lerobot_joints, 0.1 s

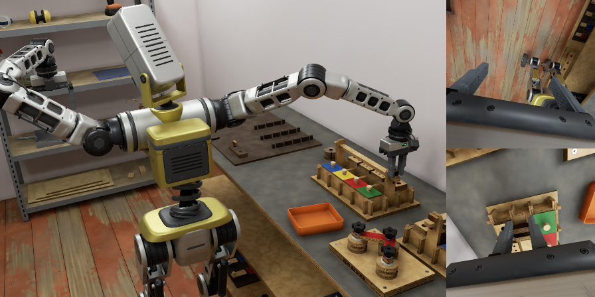R joints 55 144 -132 57 -25 65 65, -273 -647 1002, 0 0 -100, 1 100 0, 27. L joints -1 127 27 109 134 -97 32, 320 316 1219, 0 0 -100, 0 -100 0, 110. Torso joints 437. Base. Camera -1306 351 1713, 85 -34 -41, -39 -92 -6
{"right_j1.pos": 55.4, "right_j2.pos": 144.4, "right_j3.pos": -132.4, "right_j4.pos": 56.6, "right_j5.pos": -25.0, "right_j6.pos": 65.4, "right_j7.pos": 65.2, "right_grip.pos": 24, "left_j1.pos": -1.0, "left_j2.pos": 127.2, "left_j3.pos": 27.3, "left_j4.pos": 109.4, "left_j5.pos": 133.8, "left_j6.pos": -97.4, "left_j7.pos": 32.2, "left_grip.pos": 100, "t1.pos": 437.2, "forward.pos": 0.0, "left.pos": 0.0, "turn_left.pos": 0.0}

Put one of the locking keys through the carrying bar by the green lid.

{"right_j1.pos": 55.3, "right_j2.pos": 144.4, "right_j3.pos": -132.3, "right_j4.pos": 56.5, "right_j5.pos": -24.9, "right_j6.pos": 66.0, "right_j7.pos": 65.2, "right_grip.pos": 36, "left_j1.pos": -1.0, "left_j2.pos": 127.2, "left_j3.pos": 27.3, "left_j4.pos": 109.3, "left_j5.pos": 133.8, "left_j6.pos": -97.5, "left_j7.pos": 32.1, "left_grip.pos": 100, "t1.pos": 436.8, "forward.pos": -0.1, "left.pos": 0.0, "turn_left.pos": 0.0}
